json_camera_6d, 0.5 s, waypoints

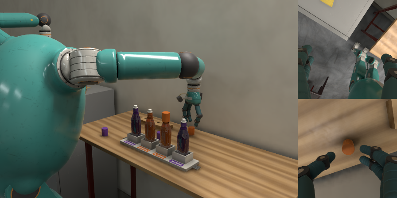R 203 104 1279, 0 96 26, -44 -24 87, 46, tips 0 -32 145, 12 31 146, -12 31 146. L -535 -176 1447, 0 97 26, 97 7 -24, 126, tips 0 75 145, 12 -74 147, -12 -74 147. Base. Camera 501, 0 -97 -26
{"right": {"position": [0.203, 0.104, 1.279], "rotation": [-0.899, 0.118, -0.421, -0.437, -0.237, 0.868], "gripper": 0.046, "thumb": [0.000, -0.032, 0.145], "index": [0.012, 0.031, 0.146], "middle": [-0.012, 0.031, 0.146]}, "left": {"position": [-0.535, -0.176, 1.447], "rotation": [0.252, -0.246, 0.936, 0.968, 0.068, -0.243], "gripper": 0.126, "thumb": [0.000, 0.075, 0.145], "index": [0.012, -0.074, 0.147], "middle": [-0.012, -0.074, 0.147]}, "base": [0.000, 0.000, 0.000]}

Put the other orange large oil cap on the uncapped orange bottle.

{"right": {"position": [0.202, 0.140, 1.289], "rotation": [-0.900, 0.118, -0.420, -0.437, -0.237, 0.868], "gripper": 0.033, "thumb": [0.000, -0.024, 0.145], "index": [0.012, 0.024, 0.146], "middle": [-0.012, 0.024, 0.146]}, "left": {"position": [-0.535, -0.176, 1.447], "rotation": [0.253, -0.246, 0.936, 0.968, 0.068, -0.243], "gripper": 0.126, "thumb": [0.000, 0.075, 0.145], "index": [0.012, -0.074, 0.147], "middle": [-0.012, -0.074, 0.147]}, "base": [0.000, 0.000, 0.000]}
